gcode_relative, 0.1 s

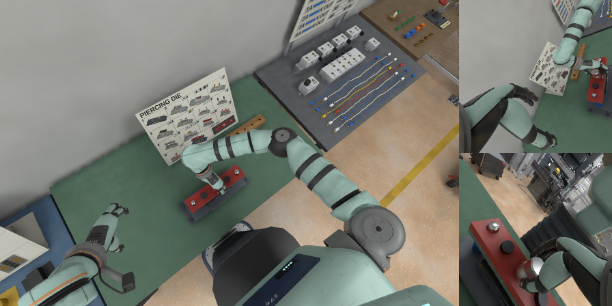R 381 -56 1004, 0 1 -100, -98 -19 0, 38, tips 12 14 105, 20 65 106, 6 65 106. L 380 225 1290, 0 0 -100, -87 50 0, 66, tips 12 0 104, 20 -79 105, 5 -79 105. Base. Camera 244 64 1844, 24 -27 -93, -60 -80 8

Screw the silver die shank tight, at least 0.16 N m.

T1 G91 G1 X0.8 Y0.1 Z0.0 A-0.4 B0.3 C10.9 S38.0
T2 G91 G1 X0.0 Y0.0 Z0.0 A0.0 B0.0 C0.0 S65.6
